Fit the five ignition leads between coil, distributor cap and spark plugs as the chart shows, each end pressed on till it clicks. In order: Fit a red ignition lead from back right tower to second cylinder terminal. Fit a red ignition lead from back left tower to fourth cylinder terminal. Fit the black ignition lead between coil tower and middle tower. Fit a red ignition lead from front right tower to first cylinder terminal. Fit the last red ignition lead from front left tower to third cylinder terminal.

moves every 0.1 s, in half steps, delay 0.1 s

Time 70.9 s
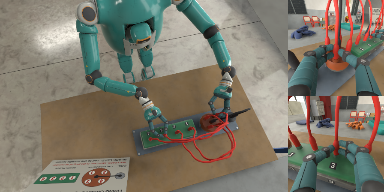C570 R526706275549521415414497449007t500488644i512514647m488512646e430705353 L595703299465519408407501536008t500513644i512487647m488489646e606697426

R500508496502502501500
hold
R500510496502500501500
hold
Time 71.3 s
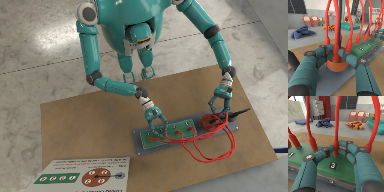C570 R526706275548521415413496450007t500488644i512514647m488512646e430705353 L595703299465520408407501536008t500513644i512487647m488489646e607697427

hold
R501504498 L499508497502500501500
R500498500500500500500t500534477i500469483m500472484 L498498499500500500500t500465476i500532482m500528484
R500494500t500518491i500484493m500486494e496494495 L500496500t500481491i500516493m500514494
Rt500499500i500500501m500500501 Lt500501500i500500501m500501500
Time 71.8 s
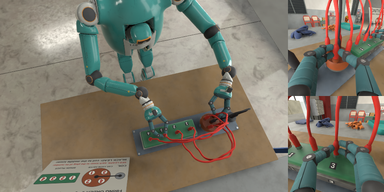C570 R526706275548521415414496450007t500488644i512514647m488512646e430705353 L595702299465520408407502536008t500513644i512487647m488488646e607696427

Rt500498500i500502500m500501500 L498496499t500502500i500499500m500499500
Rt500498500i500503500m500503500 L498496499499500502500t500502500i500497500m500497500
Rt500498499i500503499 Lt500502499i500497499m500497499
Rm500501499
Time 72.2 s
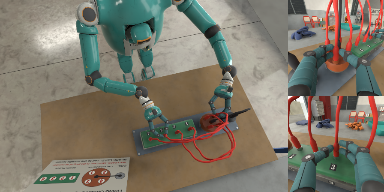C570 R526704275548521415414496450013t500485644i512515647m488515647e429704352 L595701299465519408407502536013t500516645i512486647m488486647e607696427

Rt500499500m500501499 Li500498500
Li500497500m500498500
R495498509503500502500t500499501i500501500m500502500 L503498511503500499500t500501501i500498500m500498501
R487484522507500504500t500498501m500502501 L509484524508500498500m500498501
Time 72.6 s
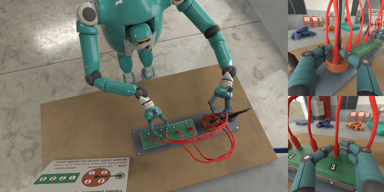C570 R526705275548521415414496450016t500484644i512518646m488516646e429704352 L595701299465519408407501536017t500517644i512483647m488484646e607696427

R478466538513502505500t500498501 L517466542515500495500t500502502
R471454553520502510500t500497501i500501500m500502501e475472480 L522452557521500492500t500502501i500499500m500498500
R466444561527500514500t500489501i500509500m500510500e478458471 L525444568527502490500t500510501i500491500m500490500
R463440566530500516500t500481500i500517500m500518500e489452468 L525440571530502488500t500518500i500483500m500482500
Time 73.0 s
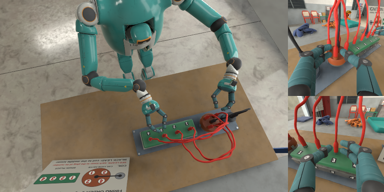C570 R521698283547531417413497450019t500482645i512519647m488518647e425701349 L599694308466529411407501536021t500519645i512481647m488482646e616685435

R467446564531500518500t500484500 L524446565533500487500
R472452555529500517500i500510500 L521450554530500488500
R478462541524500514500 L517462542527500490500
R483470529520500510500 L511472532520500493500
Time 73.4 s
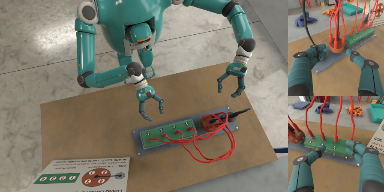C570 R513686297542553426414497449053t500464645i512534647m488534647e425691343 L604682323470552420407502536053t500536646i512466647m488465647e624665443

R488480521515500506500 L508482521515502495500
R495488513510500506500 L505490512509502496500
R497494505 L503494507505500499500
R499498502
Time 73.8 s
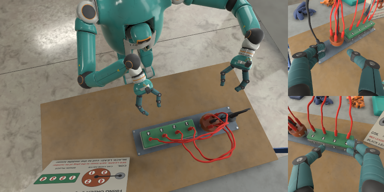C570 R510681302538564433414497448055t500463645i512535647m488536647e427687340 L606678328472563427407501537056t500537646i512464647m488464647e625658444

hold
hold
hold
hold
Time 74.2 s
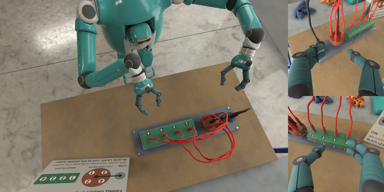C570 R510681302538564433414497448055t500463645i512535647m488536647e428686340 L607678329472563428407501536056t500537646i512464647m488464647e625657444

hold
hold
hold
hold
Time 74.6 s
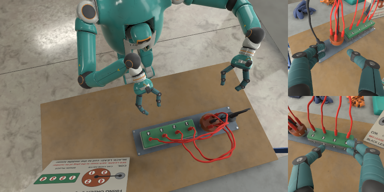C570 R510681302538564433414497448055t500463645i512535647m488536647e428686340 L607678328472563428407501536056t500537646i512464647m488464647e625657444

done
